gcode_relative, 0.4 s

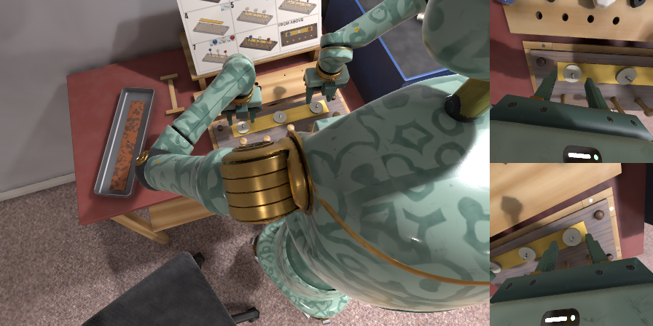R 399 -32 72, 1 0 -100, -10 -99 -1, 52. L 381 212 72, 0 1 -100, -10 -99 -1, 54. Base. Camera -84 284 865, 38 -6 -92, -22 -98 -3

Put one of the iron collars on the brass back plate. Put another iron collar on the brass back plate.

T1 G91 G1 X63.2 Y-15.4 Z1.8 A0.0 B0.0 C0.0 S38.4
T2 G91 G1 X59.4 Y23.0 Z1.0 A0.0 B-0.1 C-0.1 S38.6
